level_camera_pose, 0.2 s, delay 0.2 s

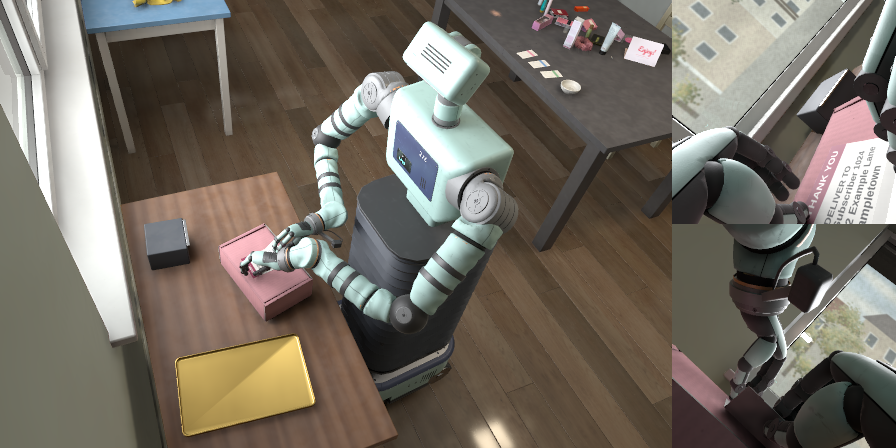R -64 1202 933, -65 59 -48, -49 -81 -32, 0, tips 12 34 103, 15 42 105, 3 43 105. L -130 1206 861, -41 91 3, 91 41 -6, 12, tips 13 -29 104, 18 -53 105, 3 -53 105. Base. Camera 1302, 6 75 65, 100 -8 0
R484801483435559452451419468000t500500500i500500500m500500500 L467801465459591503591541494012t500500500i500500500m500500500 B500500500

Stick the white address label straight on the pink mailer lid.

Rt501511496i501490495m501495497 L467803465459591502591541494023t500511502m500499501
